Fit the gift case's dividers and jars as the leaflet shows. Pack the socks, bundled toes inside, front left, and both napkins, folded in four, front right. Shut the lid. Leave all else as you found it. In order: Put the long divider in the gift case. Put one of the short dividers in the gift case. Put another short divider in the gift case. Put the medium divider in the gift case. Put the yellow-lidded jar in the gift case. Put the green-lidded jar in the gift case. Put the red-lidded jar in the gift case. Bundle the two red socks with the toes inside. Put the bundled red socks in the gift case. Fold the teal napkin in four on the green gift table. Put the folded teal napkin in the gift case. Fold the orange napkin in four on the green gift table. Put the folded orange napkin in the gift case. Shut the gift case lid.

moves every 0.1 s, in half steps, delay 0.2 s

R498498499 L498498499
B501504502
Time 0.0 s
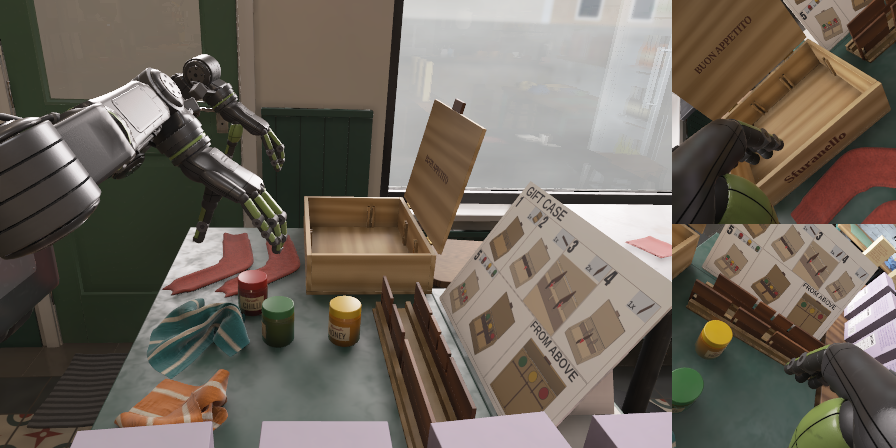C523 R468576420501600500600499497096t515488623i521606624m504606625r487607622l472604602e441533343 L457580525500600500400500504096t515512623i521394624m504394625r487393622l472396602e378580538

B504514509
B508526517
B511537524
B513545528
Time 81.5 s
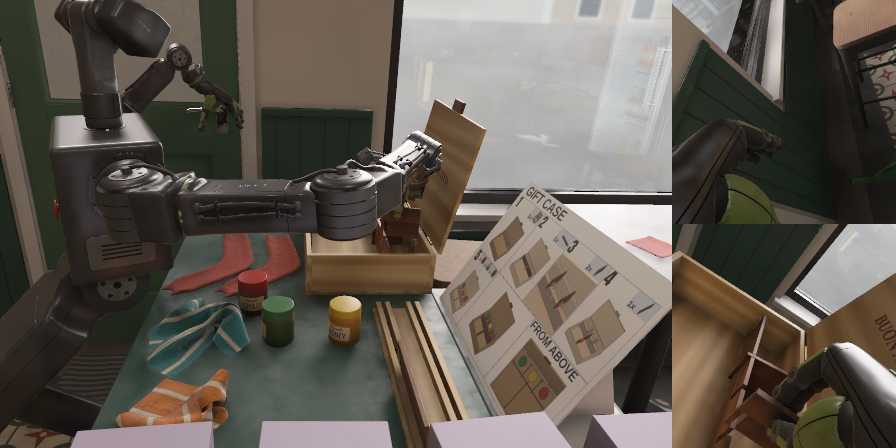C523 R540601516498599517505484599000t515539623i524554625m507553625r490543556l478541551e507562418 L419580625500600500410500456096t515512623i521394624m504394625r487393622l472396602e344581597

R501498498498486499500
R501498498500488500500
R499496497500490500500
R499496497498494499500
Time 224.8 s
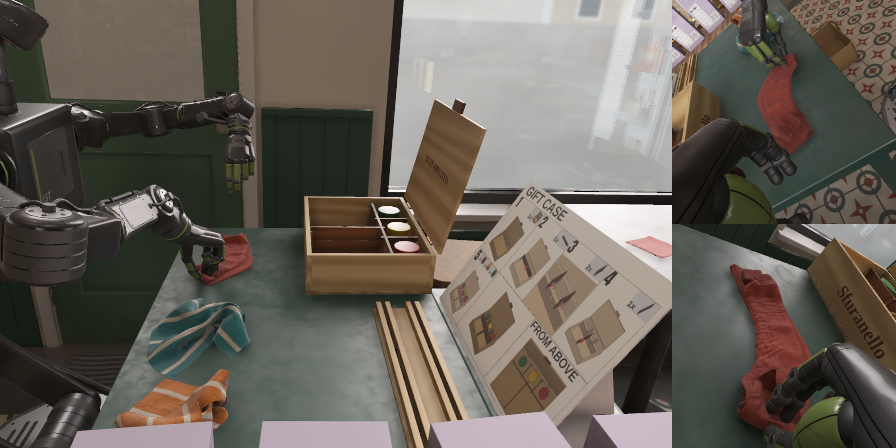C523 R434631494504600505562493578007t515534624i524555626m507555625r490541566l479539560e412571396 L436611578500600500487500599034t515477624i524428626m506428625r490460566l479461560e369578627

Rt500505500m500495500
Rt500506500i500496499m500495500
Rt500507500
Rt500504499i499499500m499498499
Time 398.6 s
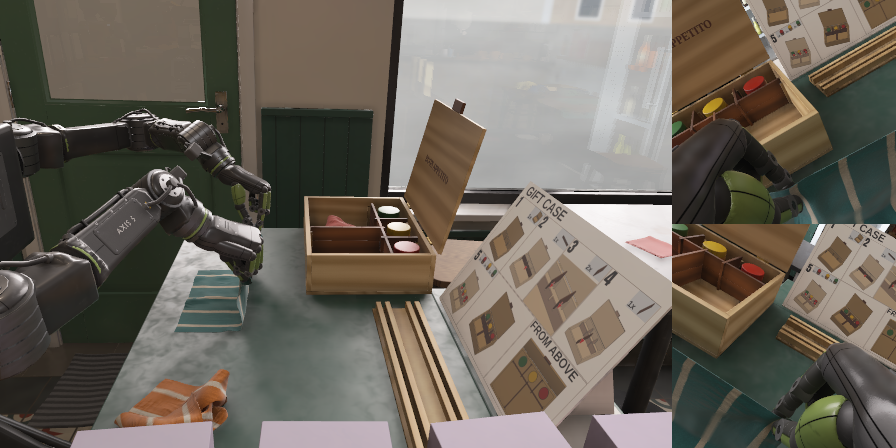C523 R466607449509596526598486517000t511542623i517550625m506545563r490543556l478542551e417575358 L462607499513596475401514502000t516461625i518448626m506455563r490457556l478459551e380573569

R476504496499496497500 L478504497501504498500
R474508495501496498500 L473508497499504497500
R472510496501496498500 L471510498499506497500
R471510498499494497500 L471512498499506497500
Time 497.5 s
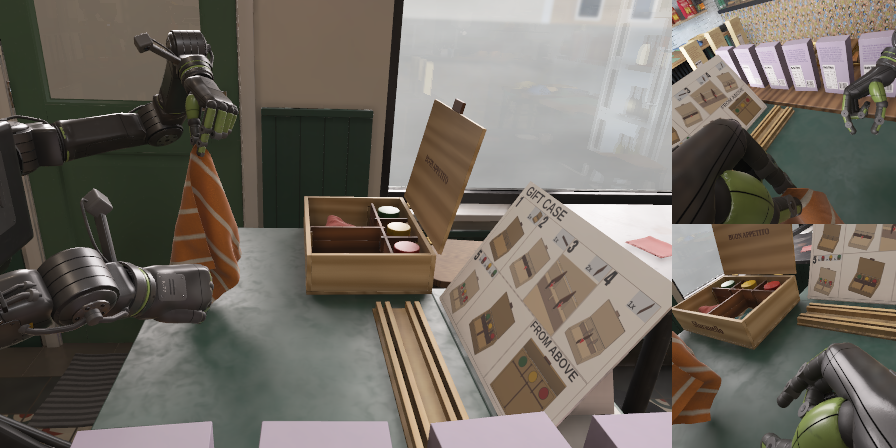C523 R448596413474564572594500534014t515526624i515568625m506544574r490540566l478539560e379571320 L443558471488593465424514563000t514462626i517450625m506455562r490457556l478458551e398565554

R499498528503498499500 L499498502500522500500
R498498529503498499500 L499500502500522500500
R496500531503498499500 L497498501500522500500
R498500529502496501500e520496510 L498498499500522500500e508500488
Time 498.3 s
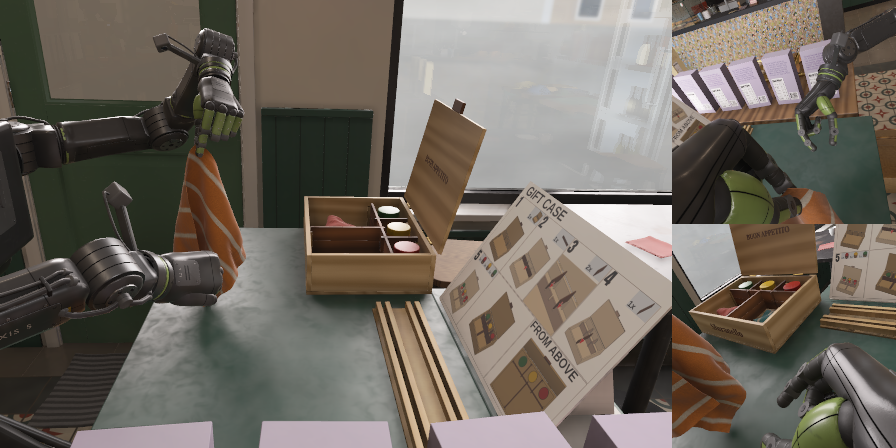C523 R448596425470561574592500538014t515526624i515568625m506544574r490540566l478539560e387572325 L443558471477593471450514585000t514462626i517450625m506455562r490457556l478458551e403566547

R498500529503498499500 L498498499500522500500
R496500528503498499500 L497498501500520500500
R494500527502498501500 L497498501500518500500
R495498526502498501500 L497498501500516500500
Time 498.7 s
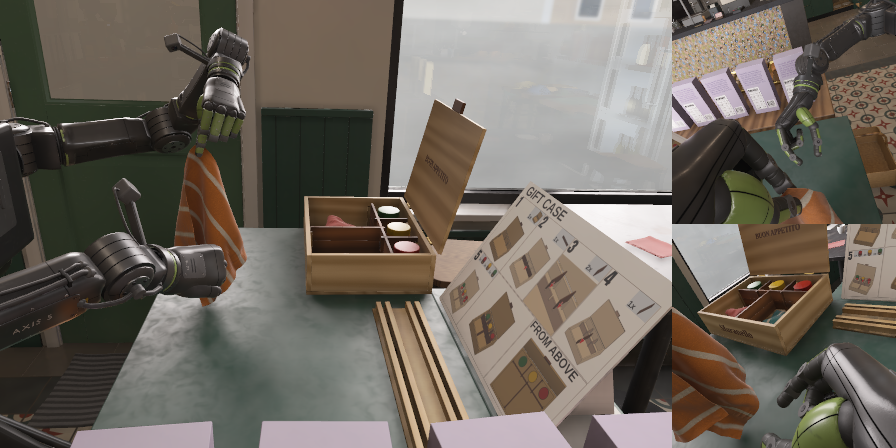C523 R448596432468559574592500540014t515526624i515568625m506544574r490540566l478539560e392572327 L443559471472593475465514592000t514462626i517450625m506455562r490457556l478458551e406566543

R496498521 L497498501501512498500
R496500517502500501500 L497498501501510498500
R498498511 L497498501500508500500
R498498506
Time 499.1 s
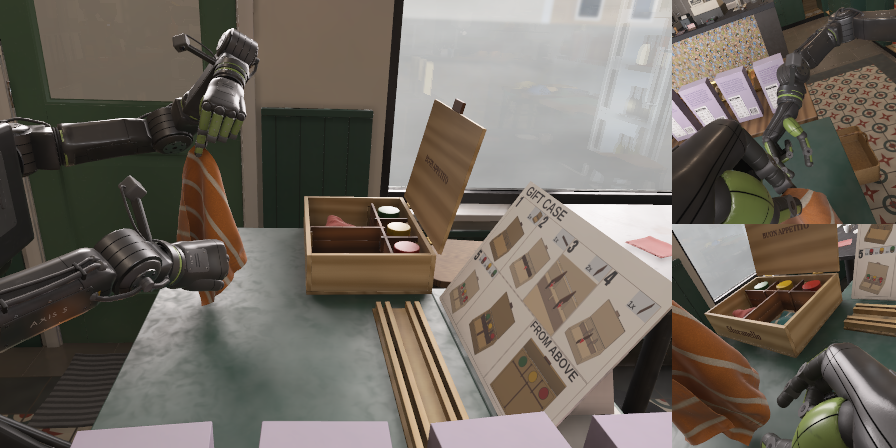C523 R447596437466558574591500541014t515526624i515568625m506544574r490540566l478539560e395572330 L443559471470593479476514596000t514462626i517450625m506455562r490457556l478458551e408565539

L497498501500502500500
R498498503
hold
hold
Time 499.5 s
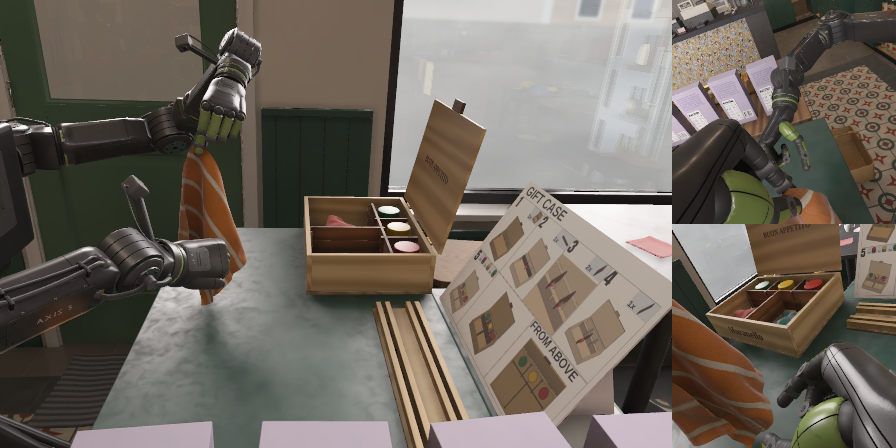C523 R447597438466557575591500541014t515526624i515568625m506544574r490540566l478539560e396572331 L443559471469593480480514597000t514462626i517450625m506455562r490457556l478458551e408565538

L499498502
hold
hold
L497498501
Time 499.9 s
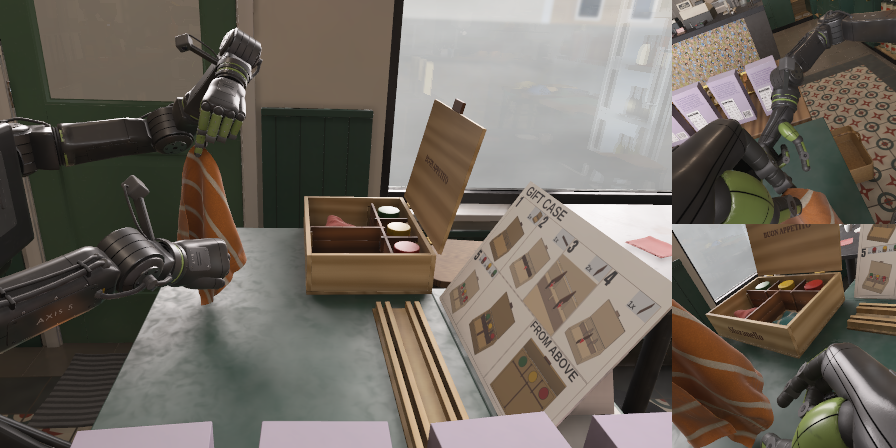C523 R447597439466557575591500541014t515526624i515568625m506544574r490540566l478539560e396572331 L443559471469593480480514597000t514462626i517450625m506455562r490457556l478458551e408565538

hold
hold
R497500505500498500500
R496502509500496500500
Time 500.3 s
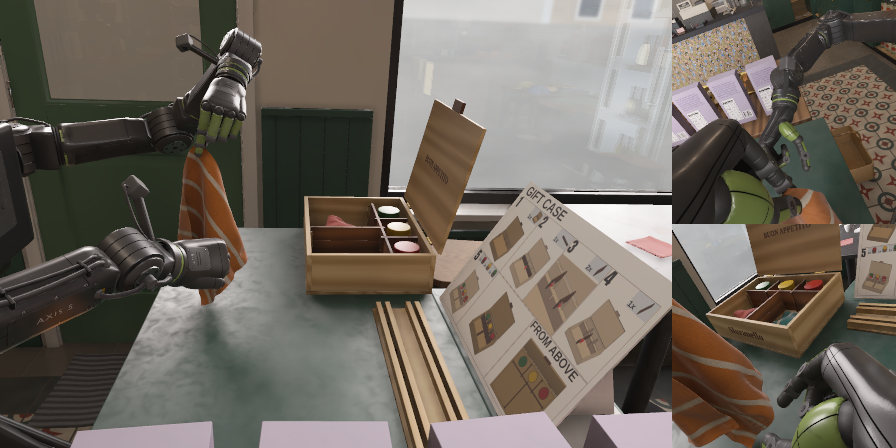C523 R447597439466557575591500541014t515526624i515568625m506544574r490540566l478539560e396572331 L443559471469593480480514597000t514462626i517450625m506455562r490457556l478458551e408565538

R495506518503494499500
R495510523503494499500
R493512529502494501500
R492514531503492502500
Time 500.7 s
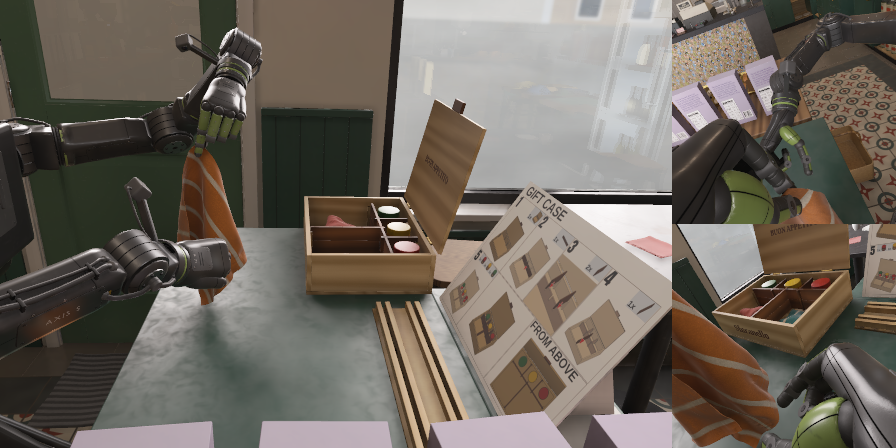C523 R447598441464557574590500544014t515526624i515568625m506544574r490540566l478539560e397573332 L443559471469593480480514597000t514462626i517450625m506455562r490457556l478458551e408565538

R491514532503492502500
R492514531502492501500
R493512529502492501500
R494510527502492501500e517508518
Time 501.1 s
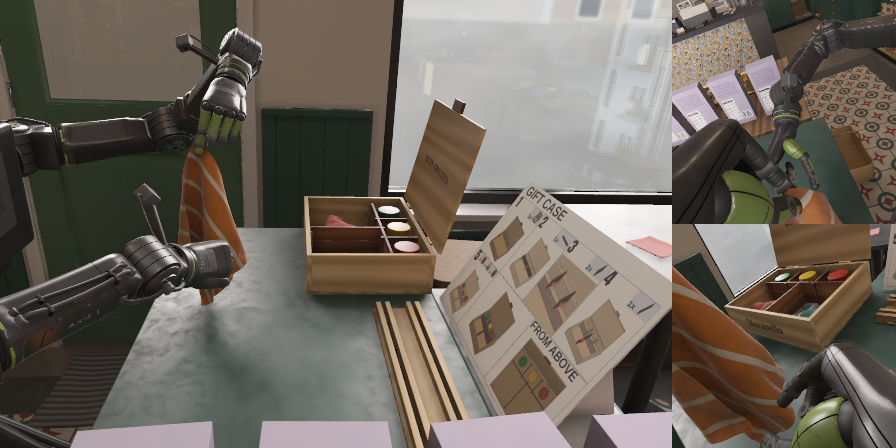C523 R445601448459554573587500549014t515526624i515568625m506544574r490540566l478539560e401577336 L443559471469593480480514597000t514462626i517450625m506455562r490457556l478458551e408565538

R494508520
R497502512503498499500
R497500505
hold
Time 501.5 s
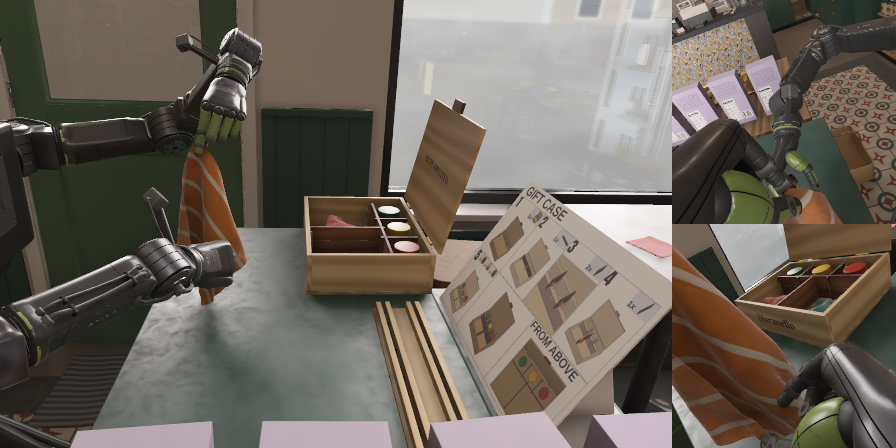C523 R444604453455553571585500553014t515526624i515568625m506544574r490540566l478539560e405578340 L443559471469593480480514597000t514462626i517450625m506455562r490457556l478458551e408565538

hold
R497498501
hold
R496500502
R495500504
R492502509
R490504512
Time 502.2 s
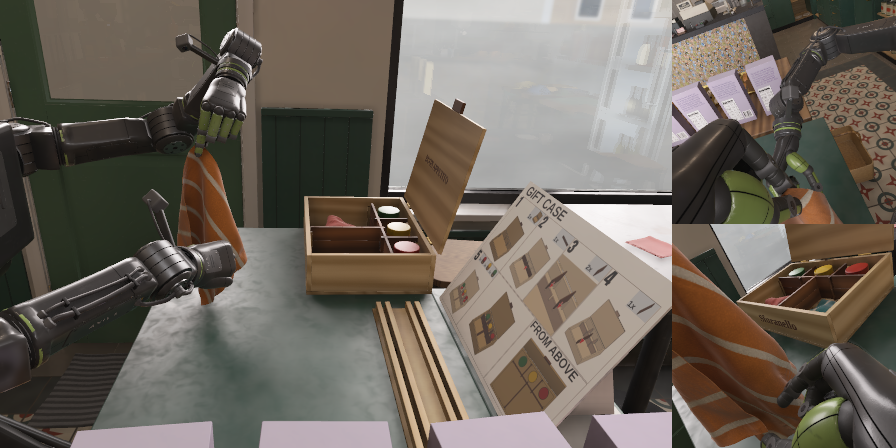C523 R444604453455553572584500554014t515526624i515568625m506544574r490540566l478539560e405579340 L443559471469593480480514597000t514462626i517450625m506455562r490457556l478458551e408565538

R488508514
R487508513
R486508515
R487508516
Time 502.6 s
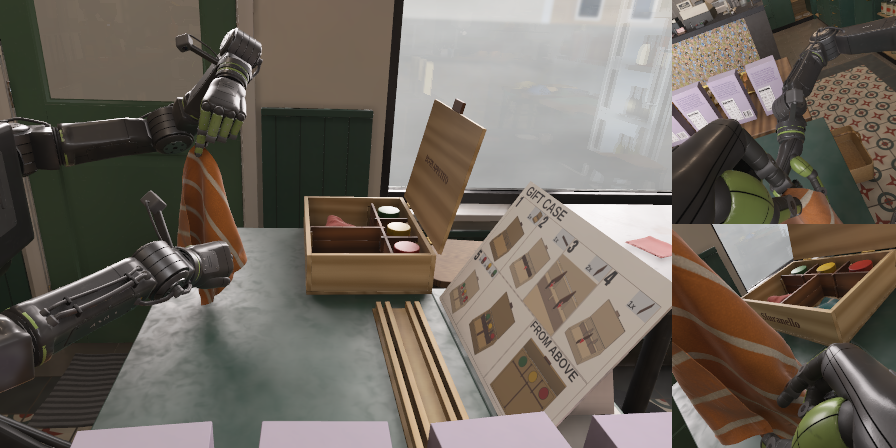C523 R442605456455553572584500554014t515526624i515568625m506544574r490540566l478539560e406579341 L443559471469593480480514597000t514462626i517450625m506455562r490457556l478458551e408565538

R487508516
R488508514
R487508513
R488506511
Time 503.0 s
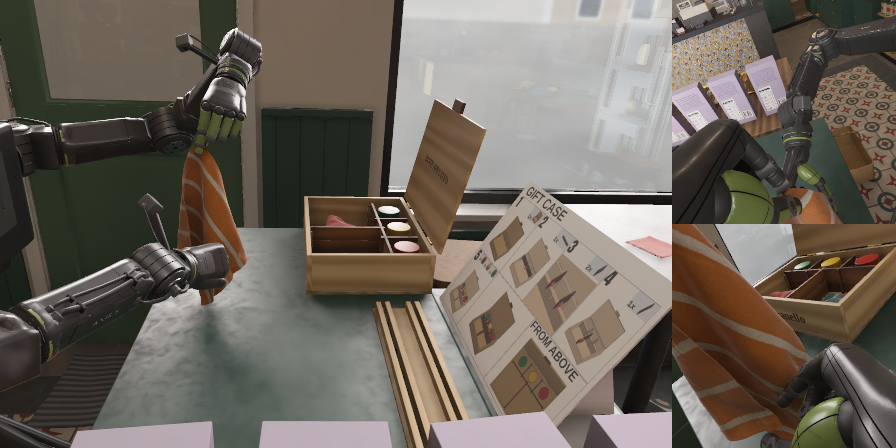C523 R440608459455553572584500554014t515526624i515568625m506544574r490540566l478539560e407579342 L443559471469593480480514597000t514462626i517450625m506455562r490457556l478458551e408565538

R491504511
hold
R496500502
hold
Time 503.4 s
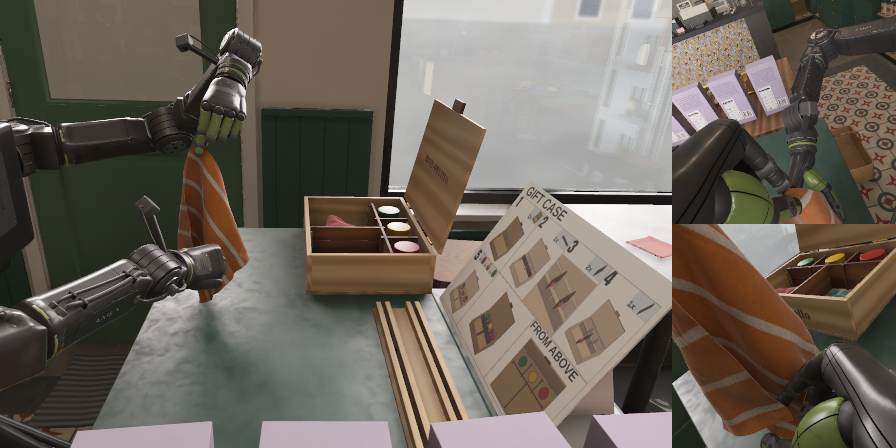C523 R438609461455553572584500554014t515526624i515568625m506544574r490540566l478539560e408579344 L443559471469593480480514597000t514462626i517450625m506455562r490457556l478458551e408565538

hold
hold
hold
hold
hold
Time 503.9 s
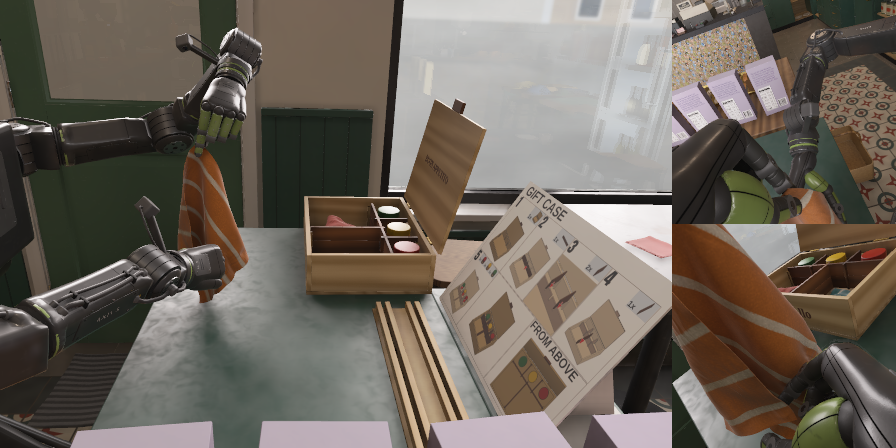C523 R438610462455553572584500554014t515526624i515568625m506544574r490540566l478539560e408579344 L443559471469593480480514597000t514462626i517450625m506455562r490457556l478458551e408565538

Rt500504500i500495500
R499496502
Rt500504500i500494500
Rt500504500i501494500
Ri501494500
Rt500504500i501494500
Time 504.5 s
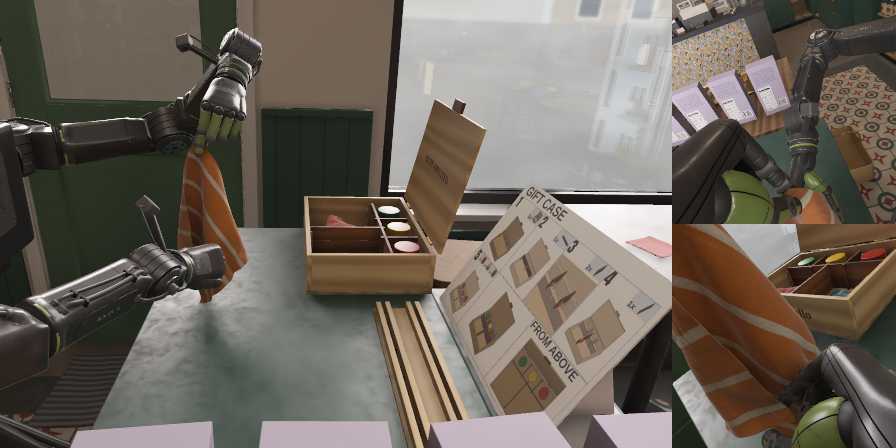C523 R438610462455553572584500554008t515530624i515563626m506544574r490540566l478539560e409579344 L443559471469593480480514597000t514462626i517450625m506455562r490457556l478458551e408565538

Rt500504500i501494500
Rt500504500i501494500
Rt500504500i500495499
Rt500504500
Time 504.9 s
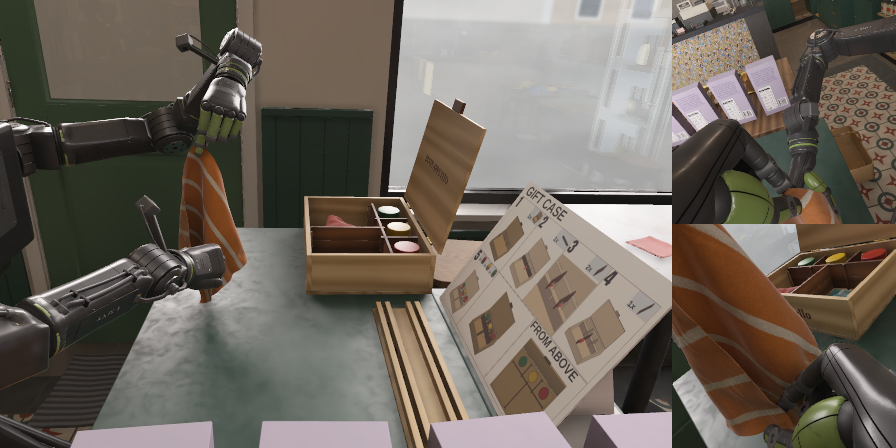C523 R438610462455553572584500554000t515535624i516555626m506544574r490540566l478539560e409579344 L443559471469593480480514597000t514462626i517450625m506455562r490457556l478458551e408565538

Rt500505500i501495498
Rt500506500i501495499
R500496500t500507500
Rt501509497i501493498m500500499l501500499
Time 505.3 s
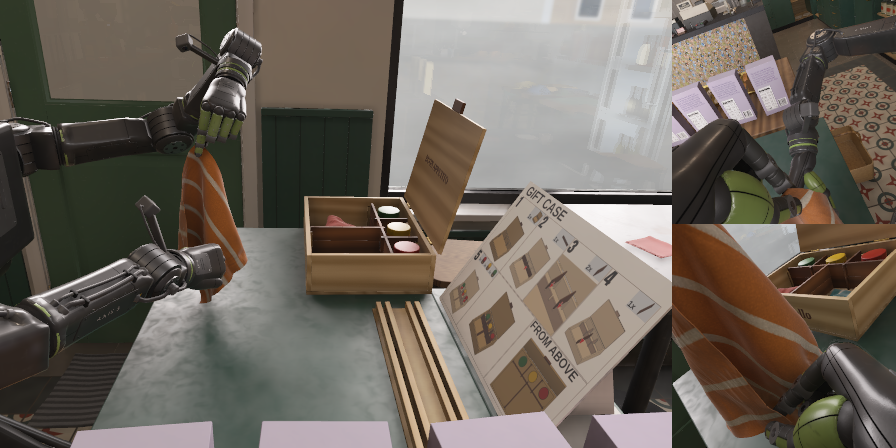C523 R438610462455553572584500554000t515537625i517553626m506544574r490540566l478539560e409579344 L443559471469593480480514597000t514462626i517450625m506455562r490457556l478458551e408565538

R499496502t501516494i502485494m500500497r500500497l501500497
Rt502522491i503479491
Rm500500497r500500497l501500497
Rm500500497r500500497l501500497
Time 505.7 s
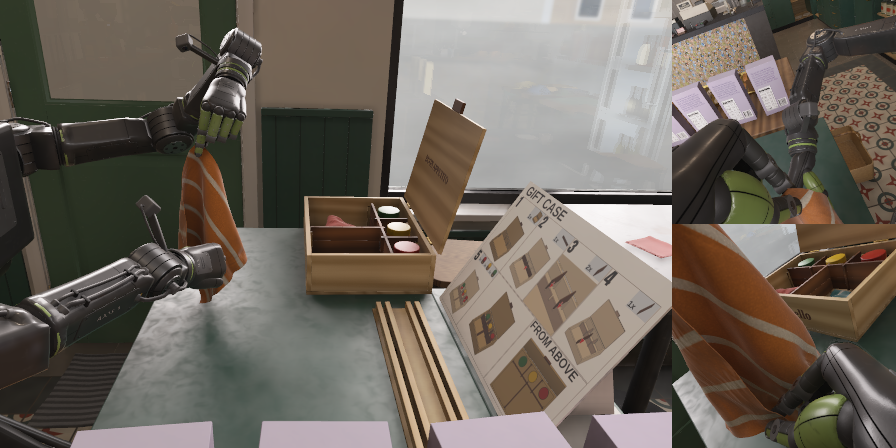C523 R438609462455553572584500554000t515538626i517553626m506544574r490540566l479539559e409579344 L443559471469593480480514597000t514462626i517450625m506455562r490457556l478458551e408565538

Rm500500497r500500497
Rm500500497r500500497l500500498
Rm500500497r500500497l500500498
Rm500500497l500501498
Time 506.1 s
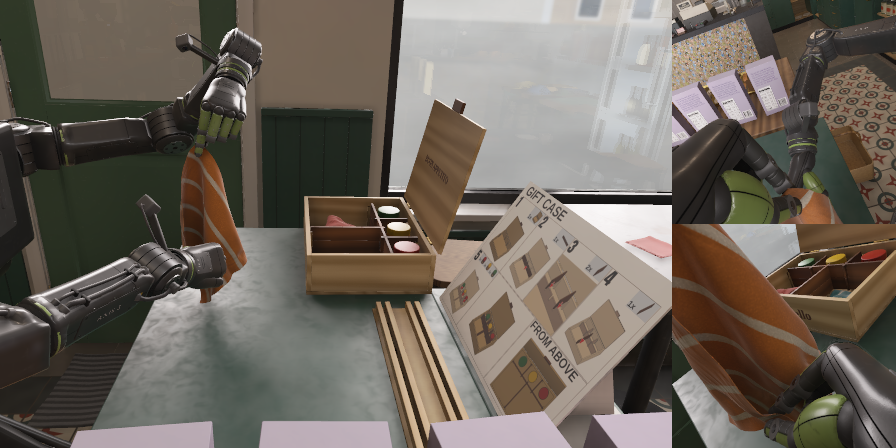C523 R438609462455553572584500554000t516539625i519553626m506544569r490540561l480539555e409579344 L443559471469593480480514597000t514462626i517450625m506455562r490457556l478458551e408565538

Rm500500497r499501498
Rm500500497l500501499
Rm500501498l500501499
Rr500501499l500501499
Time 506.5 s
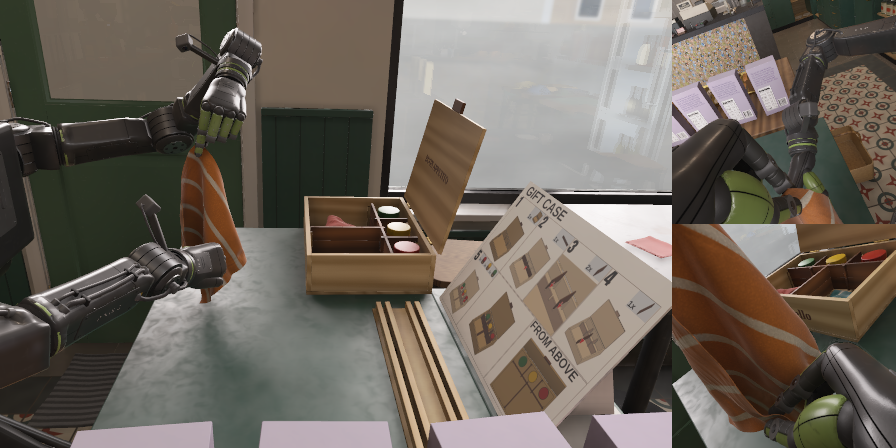C523 R438609462455553572584500554000t516539625i519553626m506544565r490540558l479540552e409579344 L443559471469593480480514597000t514462626i517450625m506455562r490457556l478458551e408565538

Rm500501499
Rr500501499l500501499 L497498501500498500500
R498496499498500499500r500501499 L496498502500496500500
R498494496497502498500r500502499 L497498505500494500500
R499494494495502497500 L497500508500490500500
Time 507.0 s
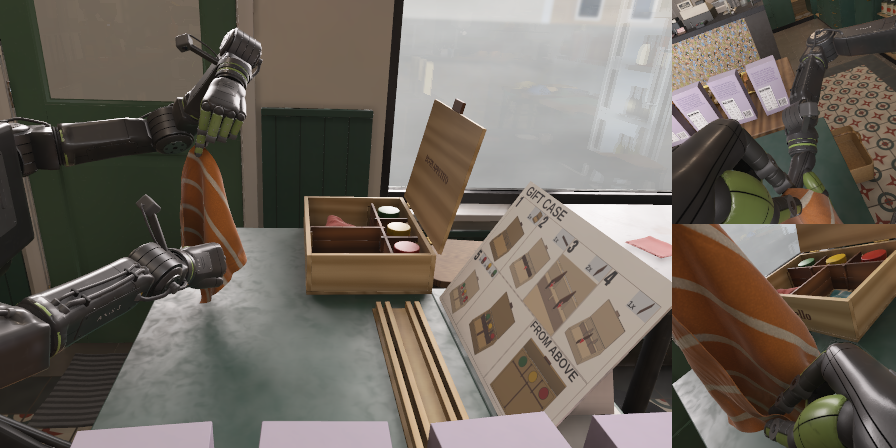C523 R438609462455553572584500554000t516539625i519553626m506545563r490542557l478541551e409579344 L443559471469593480480514597000t514462626i517450625m506455562r490457556l478458551e408565538

R500492493495504497500e499472494 L496500509500486500500
R502490489493506496500 L495500511498482499500
R500486488492506495500 L494502513498480499500
R500486488490506493500 L496504514500478500500
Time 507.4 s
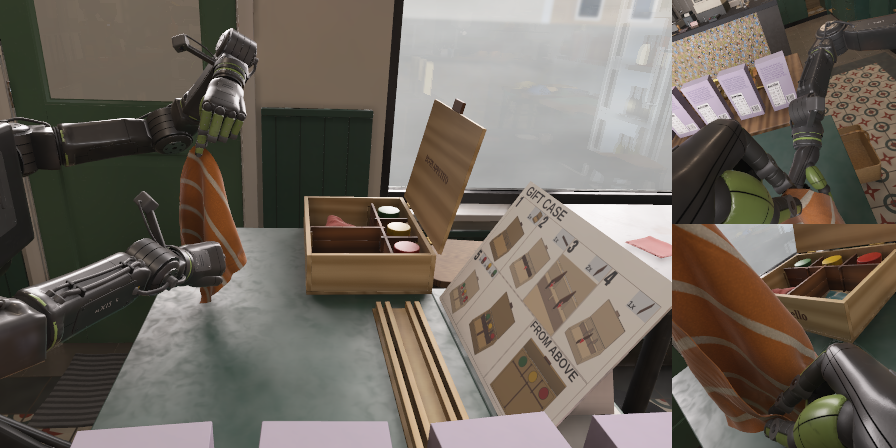C523 R438608461457556571585500552000t516539625i519553626m506545563r490543556l478542551e409574344 L443559473470593478472514595000t514462626i517450625m506455562r490457556l478458551e407566541

R500484488490506493500 L496502514500478500500
R502484487490506493500 L495500516500476500500
R503482485490506493500 L495500516498476499500
R501480484489506495500e492466495 L496502514499476497500
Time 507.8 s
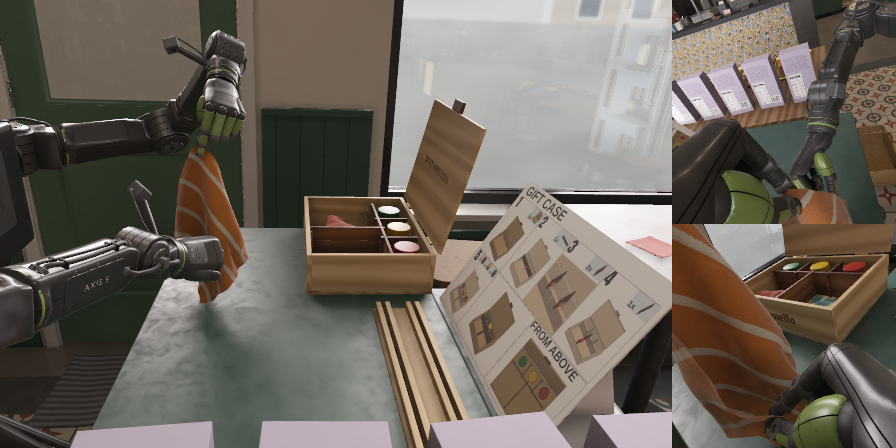C523 R439606458463563569588499548000t516539625i519553626m506545563r490543556l478542551e408567342 L442560475475593473457514589000t514462626i517450625m506455562r490457556l478458551e403568547

R502478482490508493500e490466493 L496502514500476500500e474498529
R502478482490508493500e490476493 L495502516500476500500
R500476481490506493500 L493502514500476500500
R502476482488506492500 L496502514500476500500
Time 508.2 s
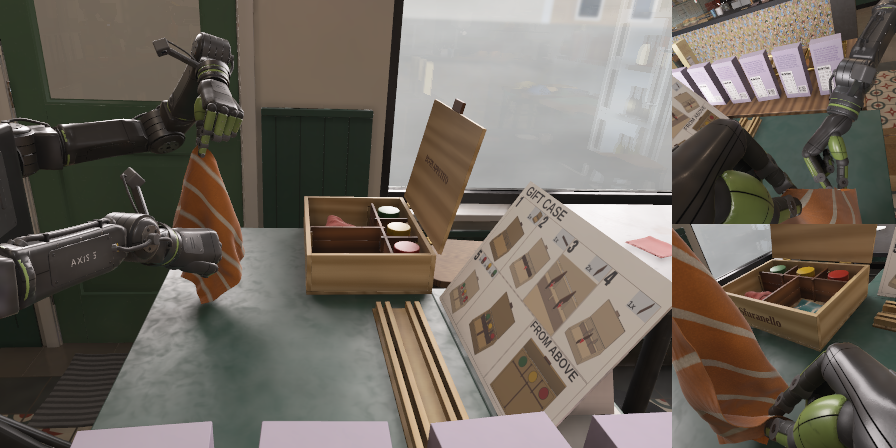C523 R441602454470570565590498543000t516539625i519553626m506545563r490543556l478542551e406560341 L442561479481593468442515580000t514462626i517450625m506455562r490457556l478458551e398568554

R501474484490506493500 L496502514498478499500
R502474487490506493500 L496502514498476499500
R500474488490506493500 L496502514501476498500
R499472490490506493500 L494502513501476498500
